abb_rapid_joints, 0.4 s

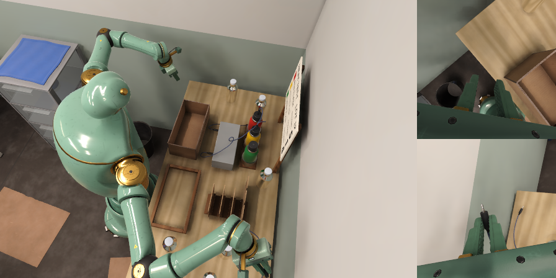R joints 93 106 -62 103 98 -112 139, 332 -703 393, 28 -59 -76, -86 20 -47, 10. L joints 83 71 -75 125 102 -98 83, 458 308 216, 33 -2 -94, -3 -100 1, 28. Torso joints 320. Base. Camera 118 -691 1355, 24 44 -87, 89 -45 2
T_ROB_R: MoveAbsJ [92.9,105.8,-61.7,103.4,97.8,-111.7,139.1], vmax, fine, tool0;
T_ROB_R: g_MoveTo 10.5;
T_ROB_L: MoveAbsJ [83.4,70.6,-74.8,125.2,102.3,-98.3,82.7], vmax, fine, tool0;
T_ROB_L: g_MoveTo 27.6;
Set_torso [319.5];
Set_base [0.0,0.0,0.0];

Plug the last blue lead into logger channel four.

T_ROB_R: MoveAbsJ [97.6,99.7,-48.8,101.2,95.6,-122.1,129.4], vmax, fine, tool0;
T_ROB_R: g_MoveTo 0.0;
T_ROB_L: MoveAbsJ [83.2,70.6,-74.8,125.1,102.1,-98.1,82.6], vmax, fine, tool0;
Set_torso [320.4];
